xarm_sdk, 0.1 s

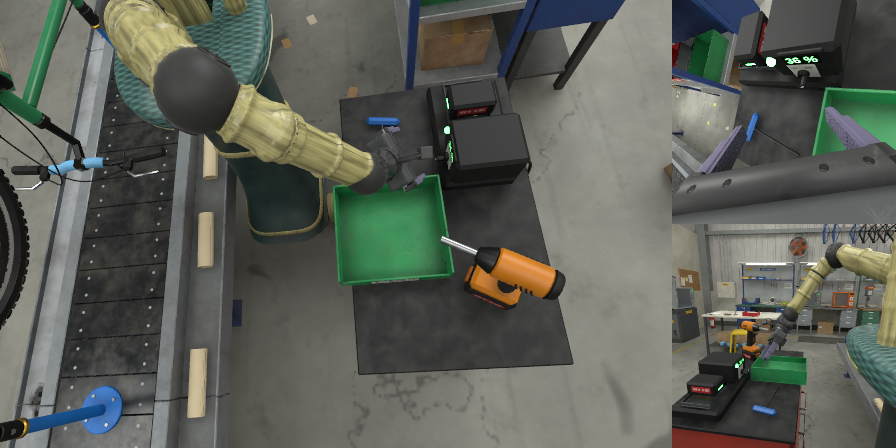R 255 494 100, -52 41 -75, 84 39 -37, 110. Camera 661 418 870, -31 -12 -94, 6 99 -14
arm.set_servo_cartesian([254.7, 493.8, 99.8, -153.7, -33.6, 99.9])
arm.set_gripper_position(850)

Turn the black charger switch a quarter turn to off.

arm.set_servo_cartesian([260.0, 516.6, 108.8, -145.8, -33.3, 84.5])
